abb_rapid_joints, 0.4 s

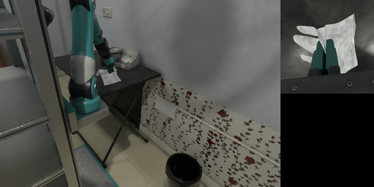R joints -48 15 128 15 26 47, 525 135 807, 29 -3 -96, -12 -99 -1, 2. Torso joints 483. Camera -41 -744 1251, 60 62 -51, 74 -67 5
MoveAbsJ [-48.3,14.9,128.1,15.1,26.0,47.2], vmax, fine, tool0;
g_MoveTo 2.3;
Set_torso [482.5];

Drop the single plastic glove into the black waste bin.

MoveAbsJ [-38.1,2.8,127.8,11.5,34.0,36.9], vmax, fine, tool0;
g_MoveTo 3.6;
